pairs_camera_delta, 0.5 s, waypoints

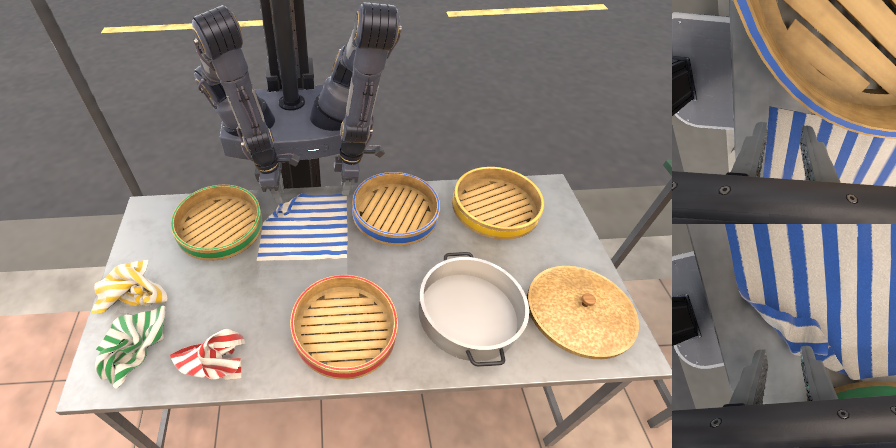R -179 -92 1411, 16 63 76, -3 77 -64, 32. L 29 -118 1428, -11 65 75, 8 76 -65, 32. Base. Camera 1796, -2 -65 -76

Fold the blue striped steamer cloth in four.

R: position x=-9 y=-21 z=-24 rotation rx=-1.8 ry=-9.8 rz=+0.4 | L: position x=-4 y=-18 z=-26 rotation rx=+0.6 ry=+5.7 rz=-5.3 | base forward=+0 left=+0 turn_left=+0.0
